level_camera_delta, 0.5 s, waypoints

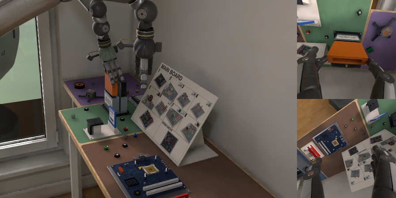R 4 484 1232, 0 100 0, -2 0 100, 126, tips 0 -75 145, 23 74 147, 0 74 147, -23 74 147. L -146 632 1635, 18 98 9, -43 0 90, 96, tips 0 60 145, 23 -78 145, 0 -54 147, -23 -87 141. Base. Camera 818, 2 42 91, 100 -4 0

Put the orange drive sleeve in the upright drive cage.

R500500500i500500500m500500500r500500500 L503506501500500500485t500481501i500500500m500529498r500497499 B500500500
